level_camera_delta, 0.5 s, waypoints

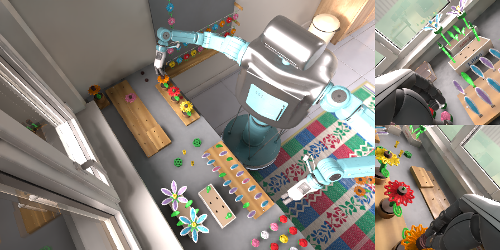R -188 1080 928, 0 100 0, -43 0 -90, 0, tips 16 40 125, 24 51 126, 6 51 125. L 404 1045 202, 0 100 0, 79 0 61, 28, tips 15 -25 124, 24 -68 126, 6 -68 125. Base. Camera 1248, -3 88 47, 100 3 0

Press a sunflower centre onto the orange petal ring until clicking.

R500507501t500505499i499497499m500497499 L500500500500500500499t500501500i500500500m500500500 B500500500
